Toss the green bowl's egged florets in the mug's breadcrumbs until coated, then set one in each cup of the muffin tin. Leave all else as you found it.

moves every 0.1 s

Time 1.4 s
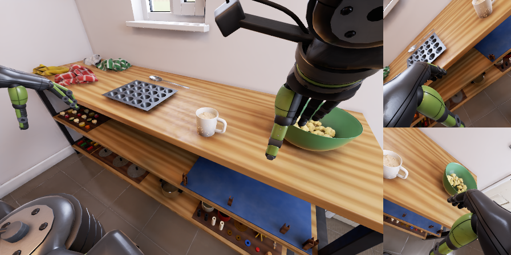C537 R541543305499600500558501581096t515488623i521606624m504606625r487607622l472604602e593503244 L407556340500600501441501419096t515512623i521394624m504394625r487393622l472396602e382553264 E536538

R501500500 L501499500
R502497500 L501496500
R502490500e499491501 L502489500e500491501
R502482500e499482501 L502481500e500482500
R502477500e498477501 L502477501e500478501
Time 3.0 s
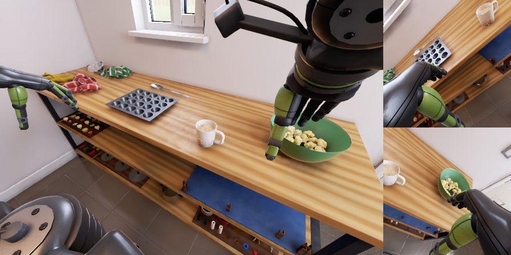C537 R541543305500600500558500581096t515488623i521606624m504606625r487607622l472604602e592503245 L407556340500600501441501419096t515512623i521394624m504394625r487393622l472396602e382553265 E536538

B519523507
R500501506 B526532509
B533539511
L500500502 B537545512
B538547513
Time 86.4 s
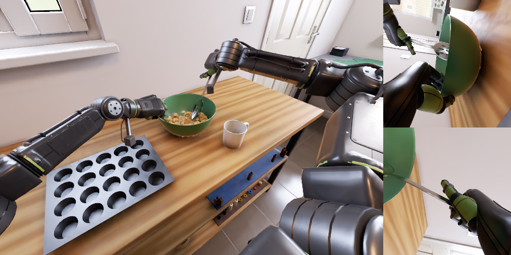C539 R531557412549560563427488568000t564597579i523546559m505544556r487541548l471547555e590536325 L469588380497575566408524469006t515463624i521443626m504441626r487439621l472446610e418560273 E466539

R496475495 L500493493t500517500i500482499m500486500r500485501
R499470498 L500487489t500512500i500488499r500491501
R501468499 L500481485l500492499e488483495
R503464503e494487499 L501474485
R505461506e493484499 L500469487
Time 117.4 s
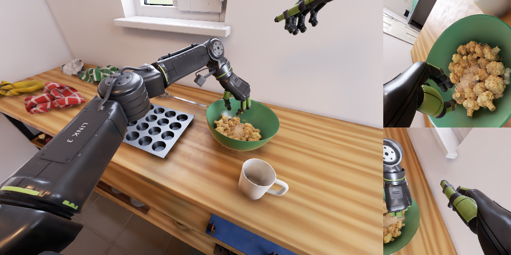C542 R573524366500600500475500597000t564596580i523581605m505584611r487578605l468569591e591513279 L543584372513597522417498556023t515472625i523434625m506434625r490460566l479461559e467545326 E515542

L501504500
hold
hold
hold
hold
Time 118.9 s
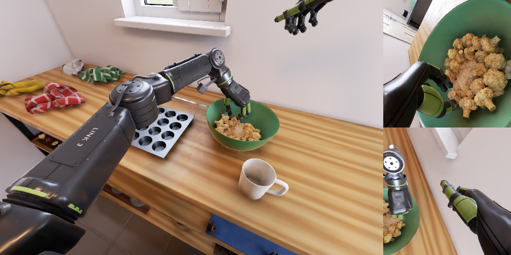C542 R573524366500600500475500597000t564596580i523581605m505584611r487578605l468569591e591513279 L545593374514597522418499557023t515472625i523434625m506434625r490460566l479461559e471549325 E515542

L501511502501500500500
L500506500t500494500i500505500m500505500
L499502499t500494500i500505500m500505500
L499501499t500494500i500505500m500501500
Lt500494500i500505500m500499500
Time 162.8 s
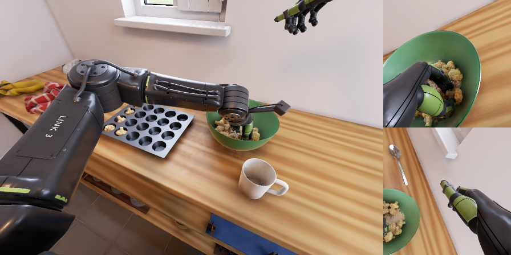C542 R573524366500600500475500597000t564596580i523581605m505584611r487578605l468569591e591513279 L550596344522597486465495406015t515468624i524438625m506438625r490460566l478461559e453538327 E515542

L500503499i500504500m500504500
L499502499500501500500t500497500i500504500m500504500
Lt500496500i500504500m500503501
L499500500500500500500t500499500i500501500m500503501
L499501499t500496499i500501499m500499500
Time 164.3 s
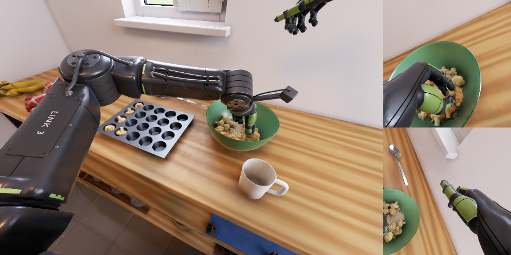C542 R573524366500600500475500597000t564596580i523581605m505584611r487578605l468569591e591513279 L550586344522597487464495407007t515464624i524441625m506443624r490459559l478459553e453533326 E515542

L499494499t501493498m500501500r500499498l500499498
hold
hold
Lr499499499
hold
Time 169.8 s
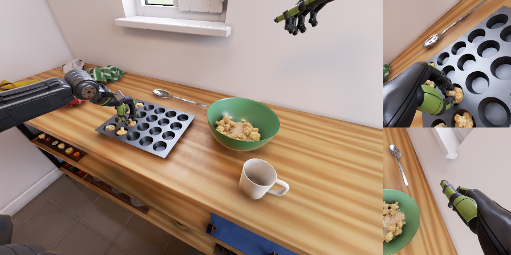C542 R573524366500600500475500597000t564596580i523581605m505584611r487578605l468569591e592513279 L441597373500600500465500406008t514465624i524441625m507443624r490457556l478458551e384548291 E515542

L500497499t500505499i500495499m500494500
L500495499t500506500i500494500m500493501r500502503l500501502
L501493499m500495501r500503504l501502505
L502491499500501500500m500497501r500501505l500501504
L504489498500502500500t501501501r500501503
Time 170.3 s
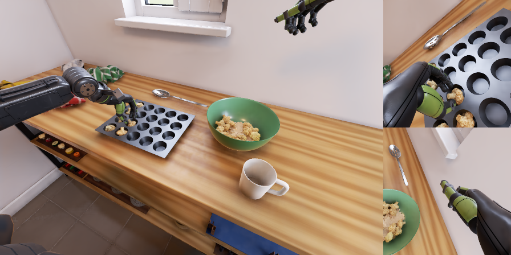C542 R573524366500600500475500597000t564596580i523581605m505584611r487578605l468569591e592513279 L441594373500600500464500407022t514471624i524434625m507435625r490459560l478460555e384548291 E515542

L511485497501505500500r500500502l500500502
L518483495502509500500r500500502
L526484492502513499500m500499500r500500502
L531487491502516499500r500500502l500500502
L534489491503517499500r500500502
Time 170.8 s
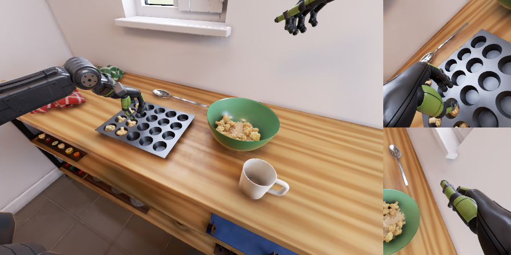C542 R573524366500600500475500597000t564596580i523581605m505584611r487578605l468569591e592513279 L452587370501600503447503415023t515472624i524434625m507434625r490459563l478460557e386546294 E515542

L535489491503517498500r500500502
L535489490502518498500r500500502l501500501e509493511
L535489490503518499500
L534489491503517499500
L535489490502518498500l500501501
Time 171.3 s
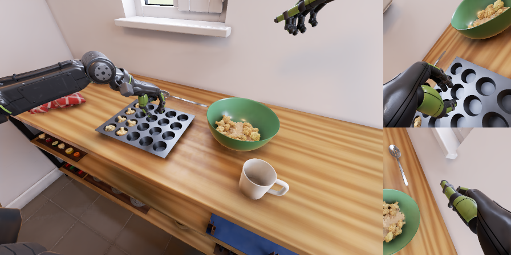C542 R573524366500600500475500597000t564596580i523581605m505584611r487578605l468569591e592513279 L471582366505600507422508438023t515472624i524434625m507434625r490460566l479460559e391544301 E515542

L534489491502518498500
L534489491503518498500
L535489491503517498500
L535489490503517499500e519495516
L534489490503518499500l501500500e522494517
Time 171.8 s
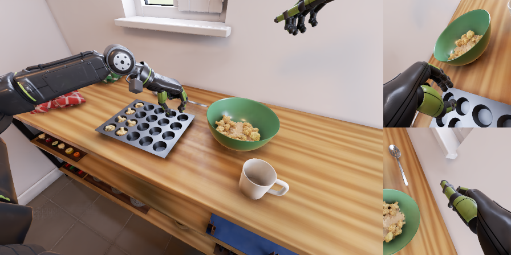C542 R573524366500600500475500597000t564596580i523581605m505584611r487578605l468569591e592513279 L490576361510599509406513469023t515472624i524434625m507434625r490460566l478461560e400542309 E515542

L534489491503518499500
L534491491502517499500
L534492491502517498500
L535494491503517498500
L535496491503517499500e529500515
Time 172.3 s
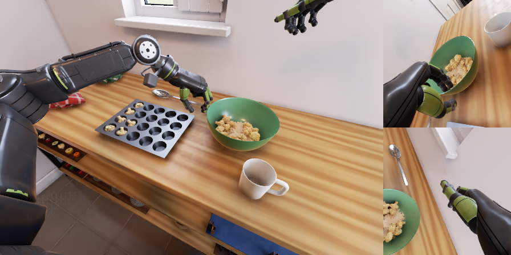C542 R573524366500600500475500597000t564596580i523581605m505584611r487578605l468569591e592513279 L509572356516598510401516502023t515472624i524434625m507434625r490460566l479461560e414542318 E515542

L535500490503518499500e532501515
L534504491503518498500
L532509491503517498500
L531512492503517499500
L531515491503518499500
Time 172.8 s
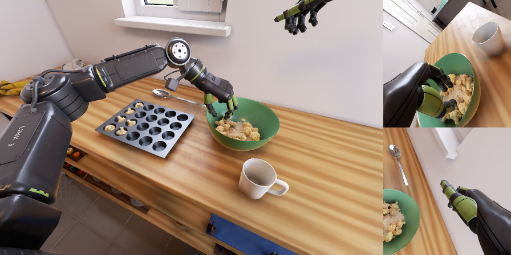C542 R573524366500600500475500597000t564596580i523581605m505584611r487578605l468569591e591513279 L528575352521597509408517536023t515472624i524434625m507434625r490460566l479461560e431545325 E515542

L530517492503517499500e535512508
L526517493502514499500e531509505
L521517494502511499500
L514514497501507499500
L507509499501504499500
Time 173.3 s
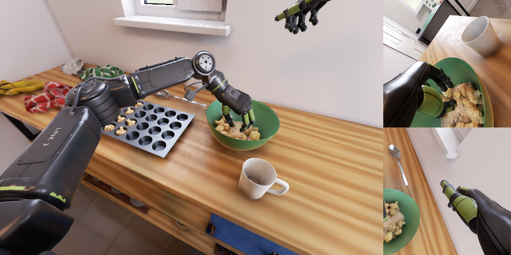C542 R573524366500600500475500597000t564596580i523581605m505584611r487578605l468569591e591513279 L541584349525597506420517558023t515472624i524434625m507434625r490460566l479461560e446551328 E515542

L502505499
hold
hold
hold
hold
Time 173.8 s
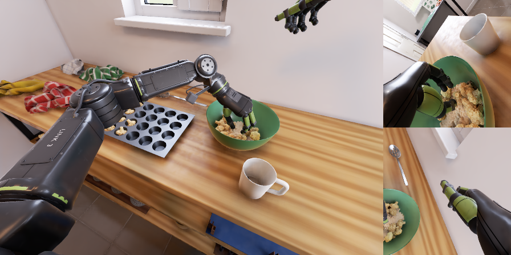C542 R573524366500600500475500597000t564596580i523581605m505584611r487578605l468569591e591513279 L542586349525596506421517559023t515472624i524434625m507434625r490460566l479461560e447552328 E515542

hold
L498499499
hold
hold
hold
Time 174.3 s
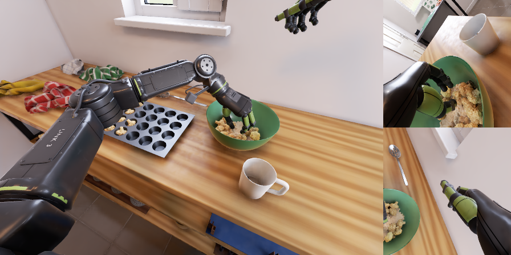C542 R573524366500600500475500597000t564596580i523581605m505584611r487578605l468569591e591513279 L541586349525596506421517559023t515472624i524434625m507434625r490460566l479461560e446552328 E515542

hold
hold
L504508500500500501500
L508516500
L507519500
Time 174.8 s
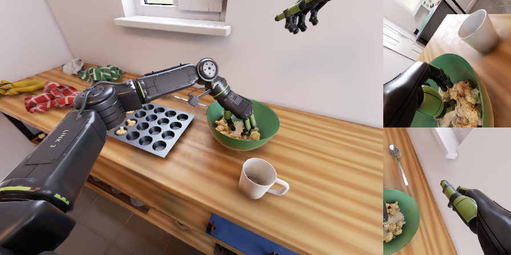C542 R573524366500600500475500597000t564596580i523581605m505584611r487578605l468569591e591513279 L543589349525597506421516559023t515472624i524434625m507434625r490460566l479461560e449554328 E515542

L505517501t500495500i500505500m500504500
L503512500
L501506499t500495500i500505500m500504500
L500503499t500495500i500505500m500505500
Lt500495500i500505500
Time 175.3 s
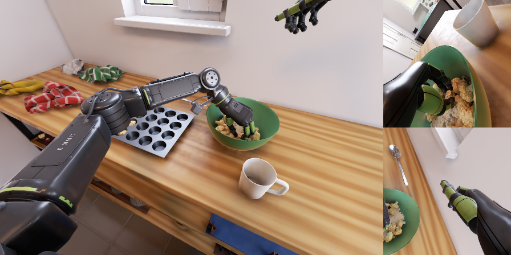C542 R573524366500600500475500597000t564596580i523581605m505584611r487578605l468569591e591513279 L545596349525597506421516559012t515466625i524440625m507439625r490460566l479461560e450557328 E515542

Lt500495500i500505500m500505500
Lt500500499i500506500m500499500
Lt500497499i500501500m500501500
Lt501492497i499502498m499503498r500500499l500500498
Lt501489497i499502498m499505498r500500497
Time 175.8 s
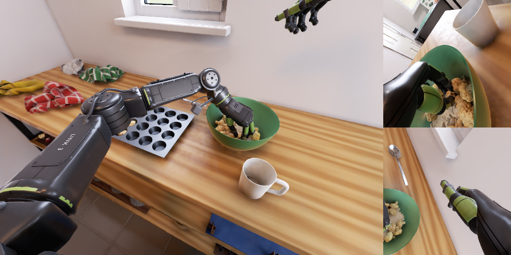C542 R573524366500600500475500597000t564596580i523581605m505584611r487578605l468569591e591513279 L545596350525597506421516559007t515464624i524443626m506441625r490460566l479461560e450557328 E515542

L499498499t501492497l501500497
L499496499t501493498r500500497
L500492499i499503499r500500497l501499497
L500486499e501490500
L500481500t500494498r500500497l500500498
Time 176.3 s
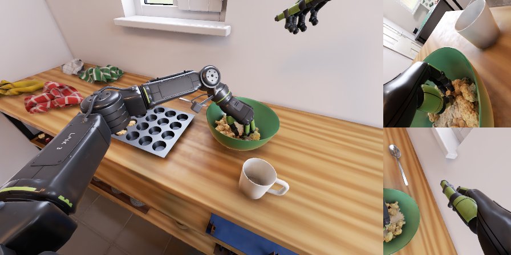C542 R573524366500600500475500597000t564596580i523581605m505584611r487578605l468569591e591513278 L545593349525597506421516559005t515462624i524443625m506441625r490460561l479460555e450555328 E515542

L500477500r500500497l500500498
L499478499
L499485499
L500494499r500499498l500499498
hold
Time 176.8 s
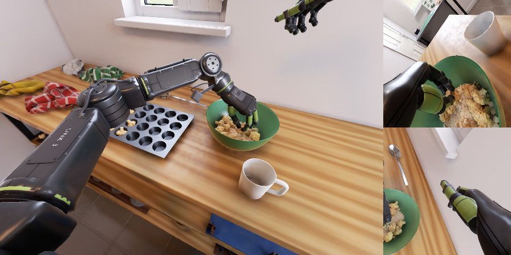C542 R573524366500600500475500597000t564596580i523581605m505584611r487578605l468569591e591513279 L545585350525597506421516559005t515462624i524443625m506441625r490460559l479460553e451551328 E515542

hold
hold
Lr499498499l500499499
hold
hold
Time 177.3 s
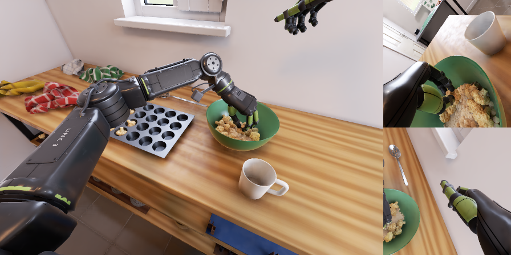C542 R573524366500600500475500597000t564596580i523581605m505584611r487578605l468569591e591513278 L545585350525597506421516559005t515462624i524443625m506441625r490458556l478459551e451551328 E515542

L499499499
hold
hold
hold
L499498499500499500500
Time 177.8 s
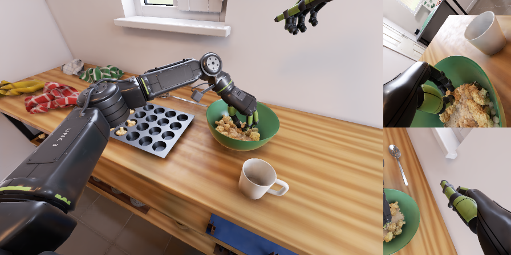C542 R573524366500600500475500597000t564596580i523581605m505584611r487578605l468569591e591513278 L545585350525597506421516559005t515462624i524443625m506441625r490457556l478458551e451551328 E515542

L496495499499498500500t499494498
L492491501499497500500
L485483504499493500500
L477476507498489501500
L471471510498485501500e471482496
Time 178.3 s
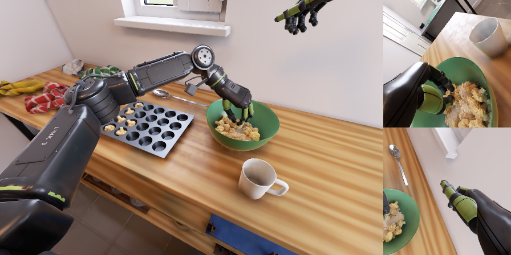C542 R573524366500600500475500597000t564596580i523581605m505584611r487578605l468569591e591513278 L539579351523597507415517550005t514463624i523444625m506441625r490457556l478458551e444548328 E515542

L467470511498483502500e469479494
L463474512497483502500e468483492
L462481513497484502500e469489491
L460488514497484502500e469493490
L457494514497483502500m500505497e467496488
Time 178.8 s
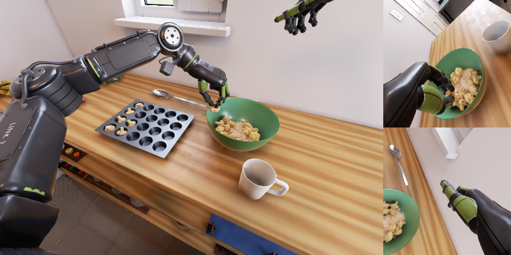C542 R573524366500600500475500597000t564596580i523581605m505584611r487578605l468569591e592513278 L518567359517598508403516520005t514463624i523444625m506441625r490457556l478458551e426540323 E515542

L456499514497483502500e468498487
L457501514497483503500e472499487
L457505515497483503500e474501487
L457509515497483502500e474504486
L457512515498483502500e476503486
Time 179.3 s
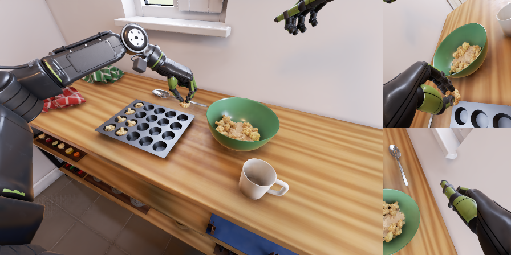C542 R573524366500600500475500597000t564596580i523581605m505584611r487578605l468569591e592513279 L494570368511599507402512486005t514463624i523444625m506441624r490457556l478458551e409540316 E515542

L458513514498483503500
L458513514497483503500
L458514514497483502500
L458514514497483502500
L458514515497483503500
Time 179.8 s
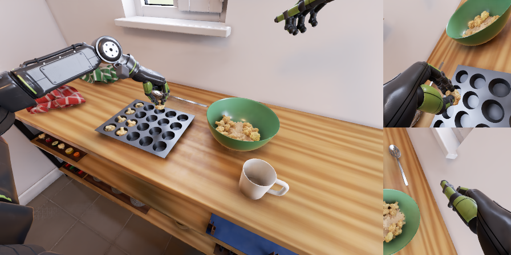C542 R573524366500600500475500597000t564596580i523581605m505584611r487578605l468569591e592513279 L470578376505600504411506454005t514463624i523444625m506441624r490457556l478458551e399543308 E515542

L458514515498483503500e489501490
L460514513498484503500
L465514511498486502500
L473516509498488502500
L484513505499493501500
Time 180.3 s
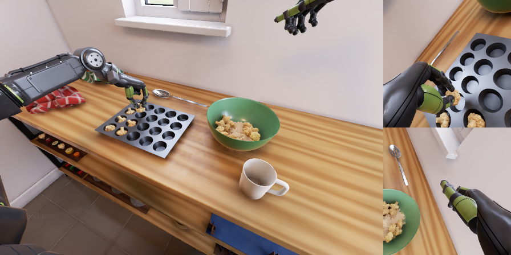C542 R573524366500600500475500597000t564596580i523581605m505584611r487578605l468569591e592513279 L450587384501600500428500431005t514463624i523444625m506441624r490457556l478458551e394545304 E515542

L493509501500497501500
L498503499
hold
L501498499
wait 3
L502498499
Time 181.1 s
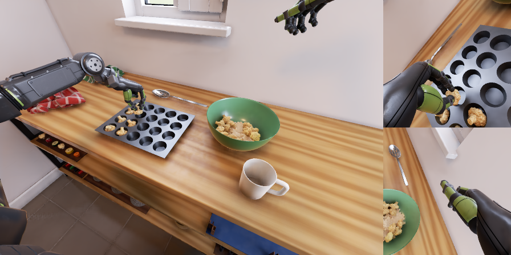C542 R573524366500600500475500597000t564596580i523581605m505584611r487578605l468569591e592513279 L447590385500600500430500429005t514463624i523444625m506441624r490457556l478458551e393546303 E515542

hold
L502498499
hold
hold
hold
L501506499
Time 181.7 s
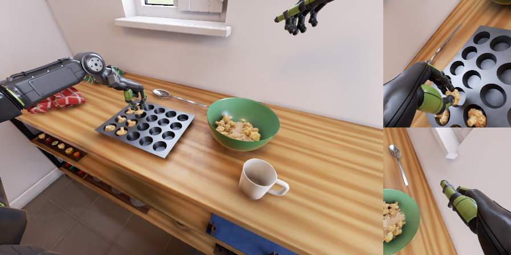C542 R573524366500600500475500597000t564596580i523581605m505584611r487578605l468569591e592513279 L448590385500600500430500429005t514463624i523444625m506441624r490457556l478458551e393546303 E515542

L501514500501500500500
L500515499
L500512499t500496499m500504499
L501507498t500499500i500501500m500501500
L501502499t500501500i500499500m500499500
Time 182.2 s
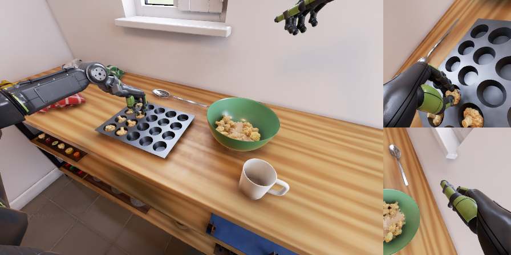C542 R573524366500600500475500597000t564596580i523581605m505584611r487578605l468569591e592513279 L448597385500600500430500429006t514463624i523444625m506441625r490457556l478458551e393549303 E515542

Lt500503500i500496500m500496500
L501498499t500505500i500494500m500494500
L501496499t500508500i500491500m500492500r500501502l500502504
L501493499t501507500m500495500r500502506l500501503
L502490498t501504500i500496500m500499500r500501504l501502506
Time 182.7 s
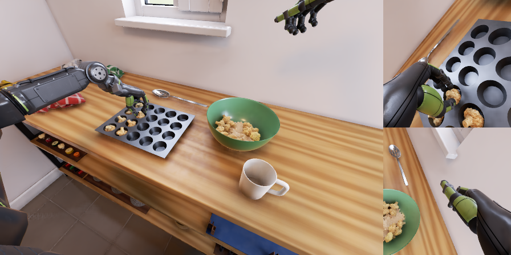C542 R573524366500600500475500597000t564596580i523581605m505584611r487578605l468569591e592513279 L448596385500600500430500429022t514471624i524435625m506433625r490458558l478460553e393548303 E515542

L506487497500501501500t501506500i500494500m501496500
L516483494499502502500t500512500i500488500m501489500r500500502l500500503e507489506
L528480491498502504500l500500502
L540479487497503506500r500500502
L548481484497505507500r500500502
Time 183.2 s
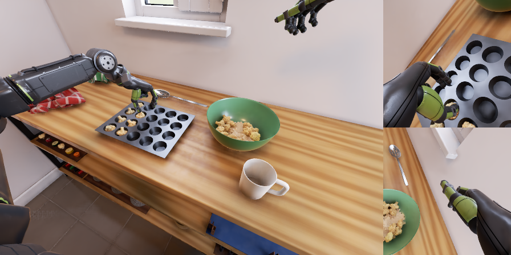C542 R573524366500600500475500597000t564596580i523581605m505584611r487578605l468569591e592513279 L459587381494600498427494431045t515483624i524423625m507423625r490459563l478461558e398543307 E515542

L551482483497505507500r500500502l501500501e528482519
L551483482497505508500r500500502l501500501e533479519
L551484482497505508500
L552484483497505507500
L552483483497504507500r500501501
